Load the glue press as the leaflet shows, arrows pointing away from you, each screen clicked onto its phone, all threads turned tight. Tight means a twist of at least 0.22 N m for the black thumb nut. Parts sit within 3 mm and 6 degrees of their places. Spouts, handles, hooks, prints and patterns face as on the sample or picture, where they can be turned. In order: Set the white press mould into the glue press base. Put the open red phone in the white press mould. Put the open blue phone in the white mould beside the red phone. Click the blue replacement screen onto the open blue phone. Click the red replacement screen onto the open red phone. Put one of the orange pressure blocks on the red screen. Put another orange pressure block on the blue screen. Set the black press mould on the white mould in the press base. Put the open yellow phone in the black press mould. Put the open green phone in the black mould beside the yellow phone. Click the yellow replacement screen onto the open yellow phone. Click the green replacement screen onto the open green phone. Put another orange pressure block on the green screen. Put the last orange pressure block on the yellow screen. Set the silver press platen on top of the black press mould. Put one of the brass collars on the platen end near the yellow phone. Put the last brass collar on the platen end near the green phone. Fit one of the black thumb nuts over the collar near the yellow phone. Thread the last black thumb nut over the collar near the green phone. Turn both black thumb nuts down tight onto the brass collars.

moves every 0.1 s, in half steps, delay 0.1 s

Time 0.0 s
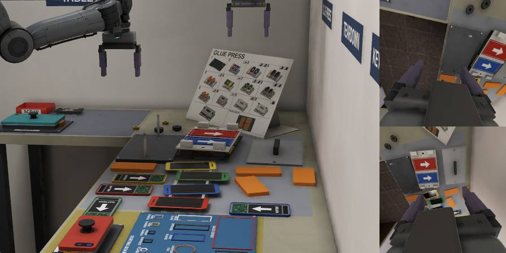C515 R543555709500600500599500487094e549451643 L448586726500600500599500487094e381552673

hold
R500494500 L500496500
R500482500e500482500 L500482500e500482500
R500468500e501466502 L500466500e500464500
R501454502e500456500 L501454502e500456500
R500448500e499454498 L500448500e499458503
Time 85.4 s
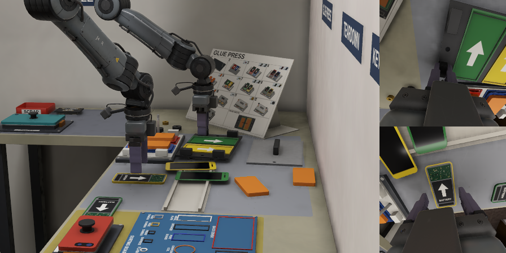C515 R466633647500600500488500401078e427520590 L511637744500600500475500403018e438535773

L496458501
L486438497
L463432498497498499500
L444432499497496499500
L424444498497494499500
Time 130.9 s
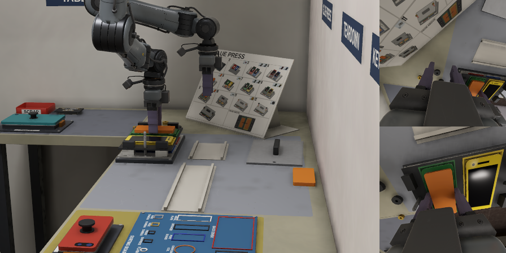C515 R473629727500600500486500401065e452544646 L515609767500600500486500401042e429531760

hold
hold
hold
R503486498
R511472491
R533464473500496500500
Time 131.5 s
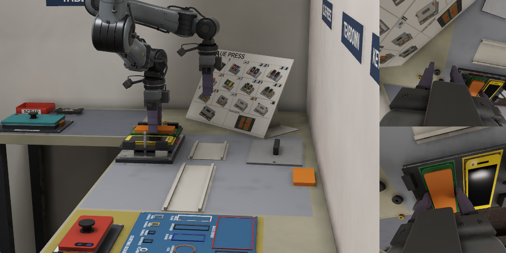C515 R473627727500600500486500401064e453545644 L515609767500600500486500401042e429531760

R554462455500490500500
R571472441500478500500
R578486436500468500500
R581494434500462500500
R581498434500458500519
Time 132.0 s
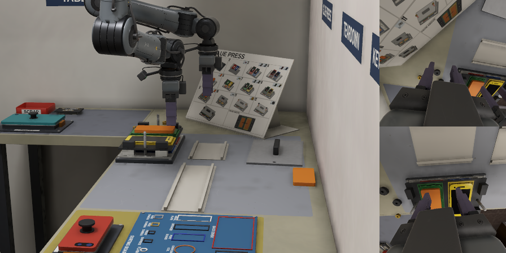C515 R490620713500600500506500400064e454544632 L515609767500600500486500401042e429531760

R582502431499456498500
R582506431499456498500
R581508434500454500500
R579510435500454500500
R581510434499456498500
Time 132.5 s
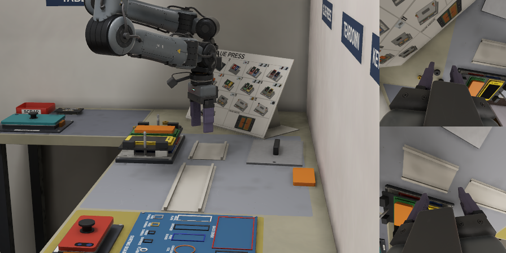C515 R513621694500600500547500412083e453544630 L515609767500600500486500401042e429531760

R583510433499456498500
R583508433499456498500
R581510434500456500500
R583510433500456500500
R581510434499456498500
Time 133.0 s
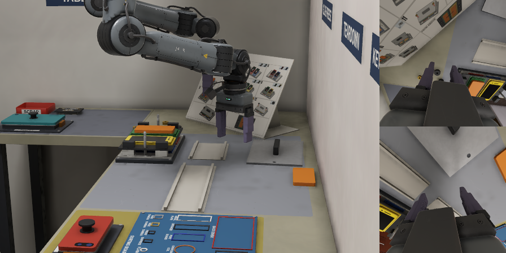C515 R535624675501600500580500440083e463544631 L515609767500600500486500401042e429531760

R581512434499456498500
R580514432499456498500
R581514434499462498500
R579518435498468501500
R573522440500478500500
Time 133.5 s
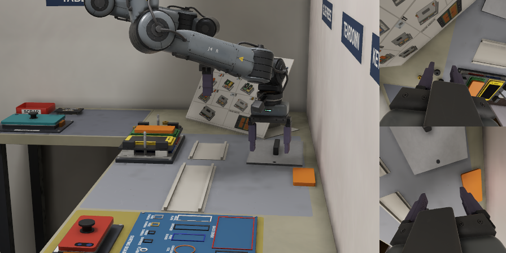C515 R558628656502600500597498476083e485540625 L515609767500600500486500401042e429531760

R562526449499488498500
R537526468
R517522489
R503514498500500500500
hold
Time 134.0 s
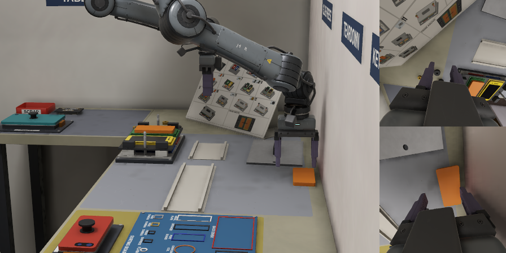C515 R569635647501600500599498484083e496536625 L515609767500600500486500401042e429531760

hold
hold
hold
hold
R503506498
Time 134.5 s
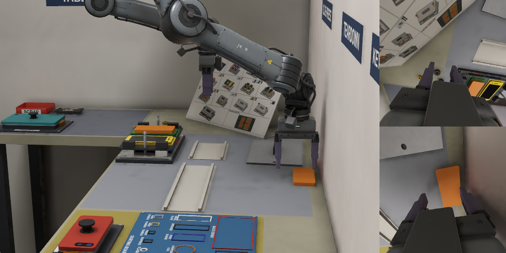C515 R569635646502600499599498484083e496536625 L515609767500600500486500401042e429531760

R508512494
R509514496
R508516497
R503518498
R502516499
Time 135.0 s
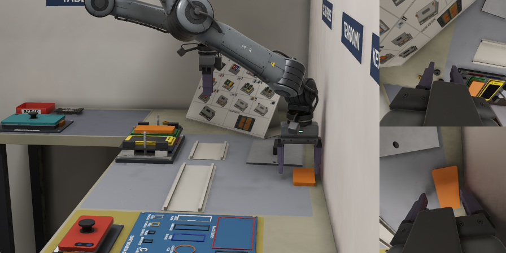C515 R571639645502600500599498484083e500534626 L515609767500600500486500401042e429531760

R500514500
R500514500
R494514499500500500463
hold
hold
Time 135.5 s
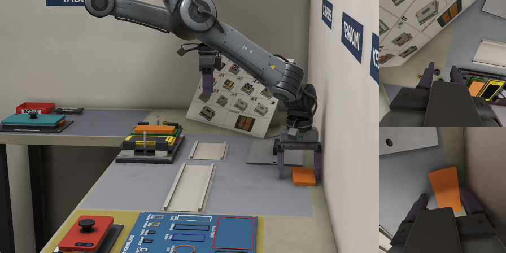C515 R571641645502600500599498484080e501534627 L515609767500600500486500401042e429531760

hold
hold
hold
hold
hold
R498490501502502503500
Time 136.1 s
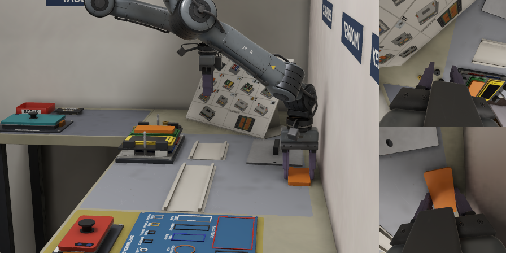C515 R571641645502600500599498484056e502534627 L515609767500600500486500401042e429531760

R493478504501502504500
R469466518499504503500
R438462534501508502500
R419466544501518502500
R414470548500530500500
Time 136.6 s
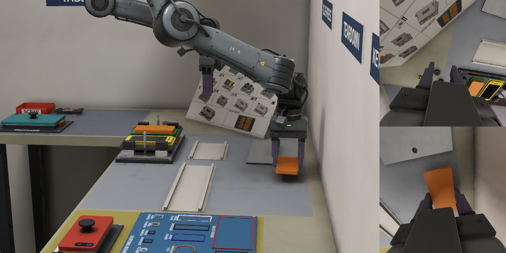C515 R559633652500600500597500476056e486540625 L515609767500600500486500401042e429531760

R412472552500540500500
R410476553500546500500
R412478552500548500500
R412478552501548502500
R410478553501546502500
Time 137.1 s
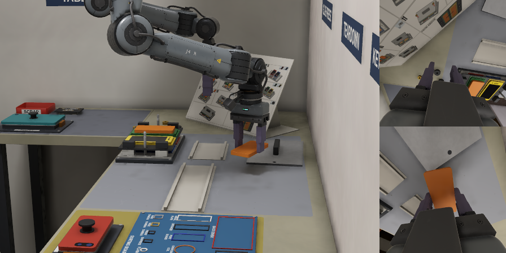C515 R533625667500600500576500434056e460544628 L515609767500600500486500401042e430531760

R410480553500546500500
R411480550500548500500
R412480549500548500500
R411480550500546500500
R411480550500546500500
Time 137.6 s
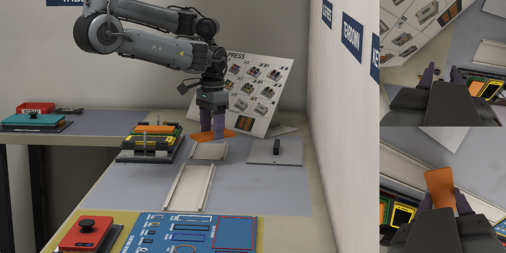C515 R510620680500600500543500410056e444542623 L515609767500600500486500401042e429531760

R412482552500546500500
R410486553501546502500
R410490553501546502500
R410492553500544500500
R411502550500536500500
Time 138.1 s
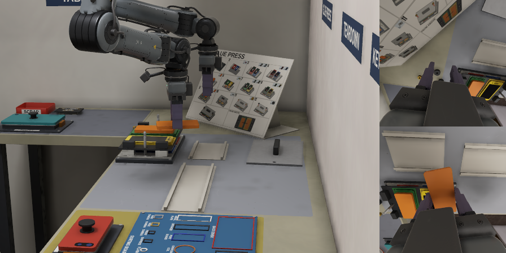C515 R485616695500600500500500400056e447540616 L515609767500600500486500401042e429531760

R411514547501526502500
R428528540501514502500
R452540529
R477538516
R491524504500500500500e496502508
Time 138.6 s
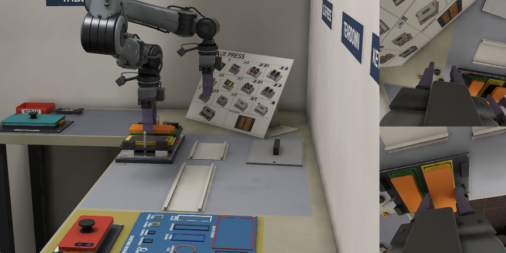C515 R469624704500600500487500401056e449542622 L515609767500600500486500401042e429531760

R499512498e501500502
hold
hold
hold
R500506500
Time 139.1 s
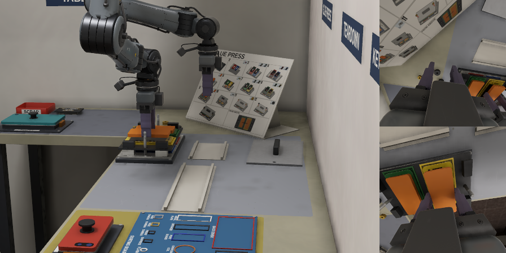C515 R469626704500600500487500401056e449542622 L515609767500600500486500401042e429531760

R500514500
R498514501
R500512500500500500510
R502506499500500500508
R500502500
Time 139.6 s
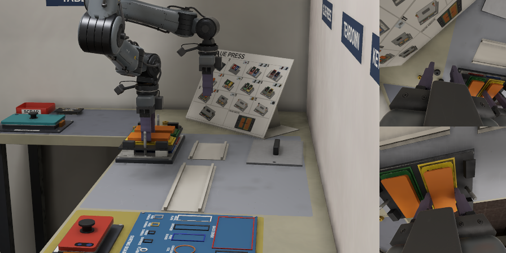C515 R469629704500600500487500401056e448542624 L515609767500600500486500401042e429531760

hold
hold
hold
hold
hold
R500484500 L508502490500502500500
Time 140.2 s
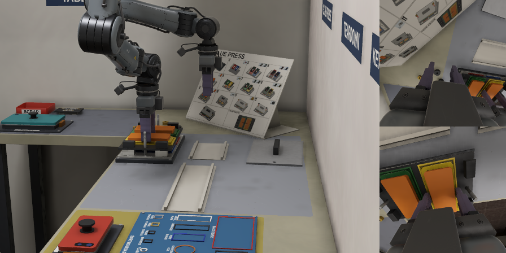C515 R469629704500600500487500401064e448542624 L515609767500600500486500401042e429531760

R502468499 L519506475500506500500
R501452494 L537510454500522500500
R499444488500500500480 L549512436500540500500
R499444477500492500500 L558514425500556500500
R497450466500482500500 L563516422500566500500
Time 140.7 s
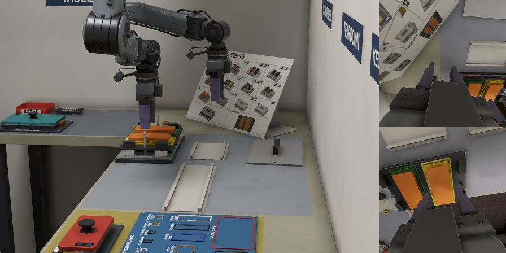C515 R468616702500600500489500401062e453541616 L526612753500600500459500409042e441537772

R495460453500466500500 L564518419500570500500
R497472445500452500500 L563518417497570499500
R495484438498438501500 L563518417497570499500
R494490437500430500500 L564516419498570501500
R495494438500428500500 L563518422500570500500
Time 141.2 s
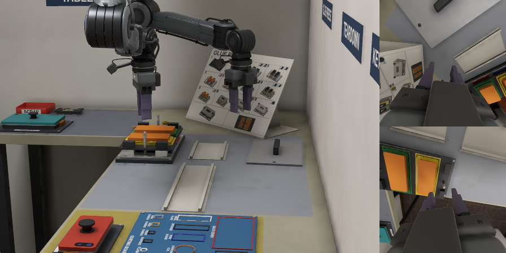C515 R467609687500600500538500407044e454534599 L544617730500600500411500455042e468544772

R494494437500428500500 L563520417499570498500
R494494437500428500500 L562522420500568500500
R494494437500428500500 L560524421498564501500
R496496436500428500500 L553530428497546499500
R494496437500428500500 L544534444497528499500
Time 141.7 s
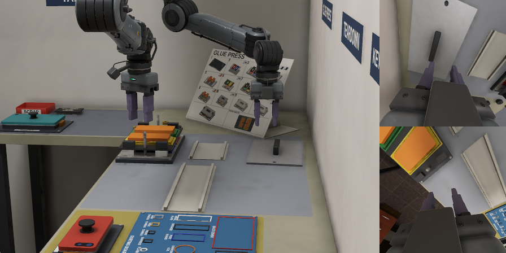C515 R465607667500600500592500461044e454523584 L561625707500600500401500516042e498542764

R492494438500428500500 L527530465500514500500
R494494437500428500500 L512522485
R492496438498428501500e546452457 L501514497
R492498438498428501500
R494498437500428500500
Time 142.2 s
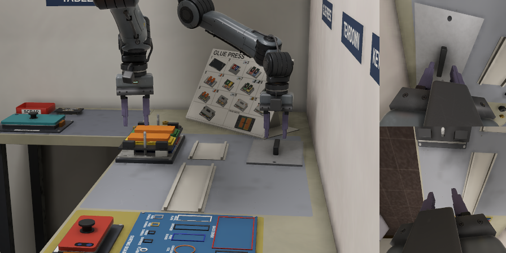C515 R464606651500600500597500523044e465510571 L564629704500600500402500520042e506540759

R493498435500428500500
R493500435500432500500
R494500437500440500500
R494504437500454500500
R494508441500468500500
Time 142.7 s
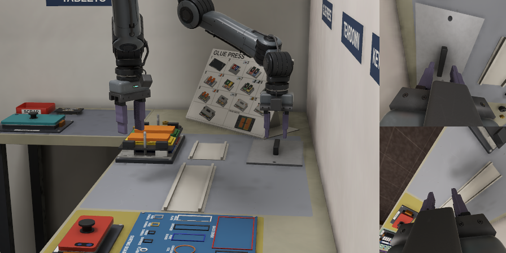C515 R462606633500600500568500573044e465495563 L564629703500600500402500520042e506540760

R496516455500484500500
R499520469
R498512487500500500500
hold
hold
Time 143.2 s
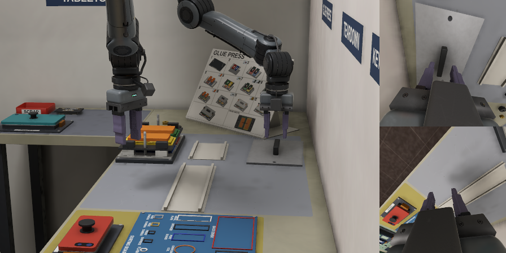C515 R461609626500600500563500578044e463491561 L564629704500600500402500520042e506540760

hold
L502510499
L503520501
L504532499
L503540501
L503532501
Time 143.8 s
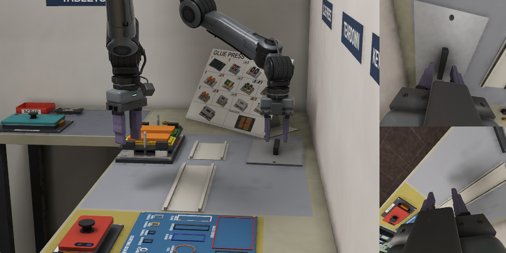C515 R461609626500600500563500578044e463491561 L564635703500600500402500520042e509538757

L501520502
L500510500
hold
L500500500
L500500500500500500460
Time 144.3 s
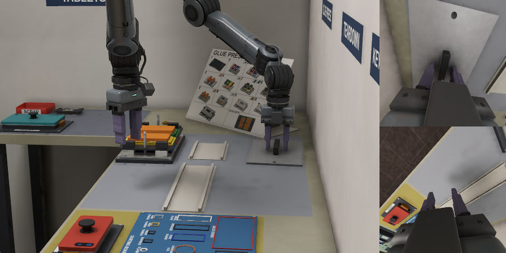C515 R461609626500600500563500578044e463491561 L565639704500600500402500520042e510538756

L498500501500500500460
L500500500500500500460
hold
hold
L500500500500500500470
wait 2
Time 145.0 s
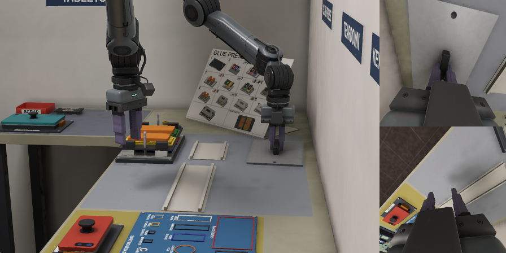C515 R461609626500600500563500578044e463491561 L565639704500600500402500520016e510538756

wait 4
L500490500
L496478501
L481464501
L460454505
L435454507500498500500
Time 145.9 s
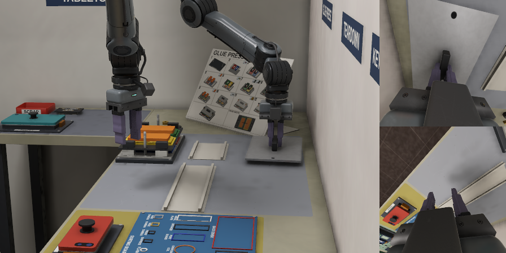C515 R461609626500600500563500578044e463491561 L561633704500600500402500519016e504541761

L422460509
L415466509
L413470510500498500500
L410472509
L410474509498498501500
